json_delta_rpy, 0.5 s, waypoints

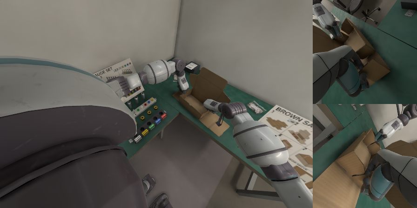R 716 127 850, 48 -4 -88, 8 100 0, 0, tips 24 46 133, 28 65 135, 9 56 79. L 712 410 849, 31 24 -92, 9 96 28, 0, tips 24 -48 131, 28 -68 133, 9 -55 83. Base. Camera 109 55 1514, 40 46 -80, 75 -66 0

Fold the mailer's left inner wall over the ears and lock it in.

{"right": {"position": {"x": 0.4, "y": -0.3, "z": -11.7}, "rotation": {"roll": -0.4, "pitch": 0.4, "yaw": 0.2}, "thumb": {"thumb_x": 3.6, "thumb_y": 20.6, "thumb_z": -10.6}, "index": {"index_x": 4.0, "index_y": -19.3, "index_z": -13.4}, "middle": {"middle_x": 0.0, "middle_y": -0.7, "middle_z": 0.6}}, "left": {"position": {"x": -0.6, "y": -9.6, "z": 28.4}, "rotation": {"roll": 2.5, "pitch": 0.2, "yaw": -0.3}, "thumb": {"thumb_x": 2.1, "thumb_y": -15.5, "thumb_z": -7.3}, "index": {"index_x": 1.9, "index_y": 12.1, "index_z": -5.4}, "middle": {"middle_x": 0.0, "middle_y": 0.0, "middle_z": -1.2}}}
